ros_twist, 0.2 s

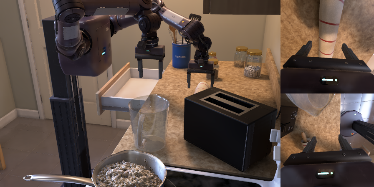R 418 -231 1136, 0 0 -100, -100 4 0, 70. L 600 9 1006, 0 1 -100, -100 4 0, 95. Base. Camera 695 -1361 1559, -25 88 -40, 96 26 -4

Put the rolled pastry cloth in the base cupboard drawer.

right_twist: {linear: {x: 0.000, y: 0.000, z: 0.000}, angular: {x: 0.00, y: 0.00, z: 0.00}}
right_gripper: {position: 0.070}
left_twist: {linear: {x: 0.000, y: 0.000, z: -0.032}, angular: {x: 0.00, y: 0.00, z: 0.00}}
left_gripper: {position: 0.095}
cmd_vel: {linear: {x: 0.000, y: 0.000}, angular: {z: 0.00}}
